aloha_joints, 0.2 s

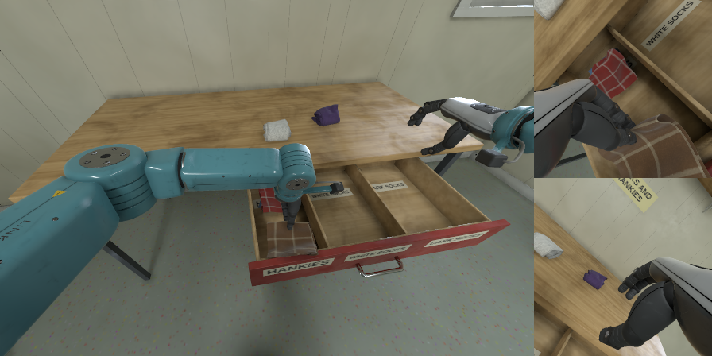R joints 39 61 -1 119 54 -60 21, 596 -360 982, 49 8 -87, 85 15 50, 59, tips 15 10 124, 21 84 125, 4 84 125. L joints 96 2 -93 85 67 -87 94, 492 -61 776, -38 -6 -92, -91 -15 38, 0, tips 13 -37 125, 21 -50 126, 9 -53 126. Torso joints 174. Base. Head 0 45. Camera 210 0 1228, 71 0 -71, 0 -100 0
[1.672, 0.035, -1.627, 1.489, 1.162, -1.513, 1.641, 0.00, 0.013, -0.037, 0.125, 0.021, -0.050, 0.126, 0.009, -0.053, 0.126, 0.685, 1.073, -0.024, 2.074, 0.936, -1.052, 0.359, 0.62, 0.015, 0.010, 0.124, 0.021, 0.084, 0.125, 0.004, 0.084, 0.125, 0.174, 0.000, 0.000, 0.000, -0.002, 0.784]

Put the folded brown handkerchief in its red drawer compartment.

[1.639, 0.027, -1.629, 1.393, 1.164, -1.467, 1.564, 0.00, 0.021, -0.079, 0.103, 0.017, -0.023, 0.110, 0.005, -0.038, 0.119, 0.684, 1.073, -0.023, 2.074, 0.936, -1.052, 0.358, 0.62, 0.015, 0.009, 0.124, 0.021, 0.085, 0.125, 0.004, 0.085, 0.125, 0.174, 0.000, 0.000, 0.000, -0.002, 0.784]
